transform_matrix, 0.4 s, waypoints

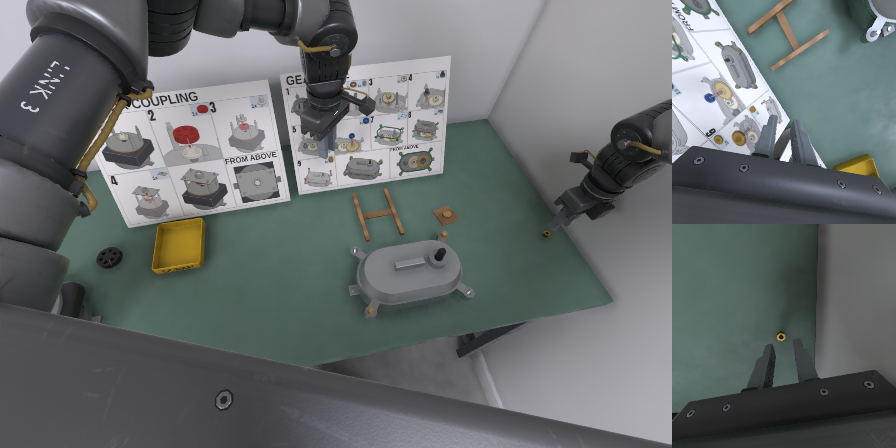R 616 -438 60, 0 0 -100, 50 -87 0, 26. L 626 132 183, 0 0 -100, -93 37 0, 20. Base. Head 11 57. Camera 118 13 678, 53 10 -84, 19 -98 0
right matrix: 0.867 0.498 0.002 0.616 0.498 -0.867 -0.002 -0.438 0.001 0.003 -1.000 0.060; gripper: 0.026
left matrix: -0.367 -0.930 -0.002 0.626 -0.930 0.367 -0.001 0.132 0.002 0.001 -1.000 0.183; gripper: 0.020
base: 0.000 0.000 0.000
head: 0.190 0.998

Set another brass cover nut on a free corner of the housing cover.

right matrix: 0.867 0.498 0.001 0.615 0.498 -0.867 0.006 -0.434 0.004 -0.004 -1.000 0.015
left matrix: -0.367 -0.930 -0.001 0.627 -0.930 0.367 -0.001 0.131 0.001 0.001 -1.000 0.182
